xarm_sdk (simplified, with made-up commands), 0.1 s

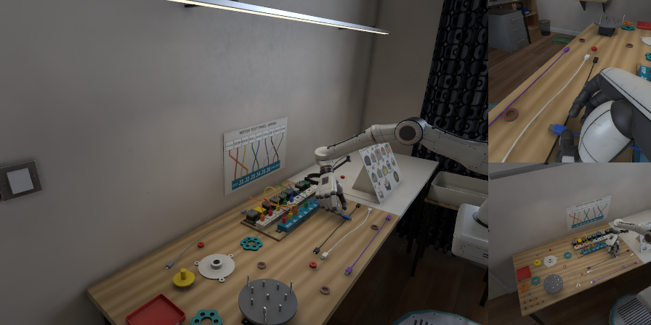R 596 34 33, -54 -5 -84, -8 100 0, 12, tips 24 43 155, 25 91 156, 9 62 105, -14 57 94, -30 56 85. Base. Camera 241 1260 717, 57 -75 -35, -80 -61 1
arm.set_servo_cartesian([595.9, 33.8, 33.3, -179.7, -32.9, -175.4])
arm.set_gripper_position(75)
arm.move_thumb(24.3, 42.7, 154.6)
arm.move_index(24.8, 90.6, 156.4)
arm.move_middle(9.1, 61.6, 105.0)
arm.move_ring(-14.3, 56.9, 93.7)
arm.move_little(-30.0, 55.6, 84.6)
base.move(0.0, 0.0, 0.0)

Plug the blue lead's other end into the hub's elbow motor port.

arm.set_servo_cartesian([586.4, 32.4, 20.5, -179.7, -32.9, -175.1])
arm.move_thumb(24.2, 43.1, 154.7)
arm.move_index(25.0, 90.6, 156.2)
arm.move_middle(9.1, 61.7, 105.2)
arm.move_ring(-14.3, 56.8, 93.7)
arm.move_little(-29.5, 55.7, 84.6)
base.move(-0.2, 0.0, 0.0)
